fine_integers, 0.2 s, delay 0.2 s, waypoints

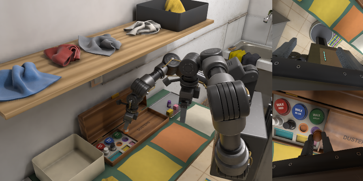R 624 -68 113, 25 2 -97, 10 -99 0, 23. L 275 157 454, 0 0 -100, 1 -100 0, 110. Base. Camera 188 1019 1060, 28 -81 -52, -94 -33 0
62403,-6814,11251,-31030,-1590,-4017,2257,27458,15652,45447,31388,82,-16,11000,0,0,0

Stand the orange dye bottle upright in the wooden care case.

64225,-1231,10417,-31002,-1599,-4052,1755,27467,15635,45548,31386,81,-14,11000,3,2,7
